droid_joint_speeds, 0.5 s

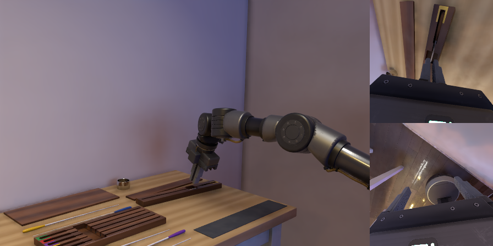R joints 133 -17 -131 75 -45 53 -172, 532 61 32, 0 0 -100, 0 -100 0, 110. L joints -57 140 -36 34 29 55 -72, 597 781 54, 31 25 -92, -72 -57 -39, 7. Torso joints 488. Camera -728 793 462, 99 2 -17, 2 -100 1

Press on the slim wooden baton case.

[0.00, 0.00, 0.00, -0.01, 0.00, 0.00, 0.00, 0.00, 0.34, 0.15, -0.21, 0.19, 0.06, 0.13, 0.03, 0.54, 0.000]
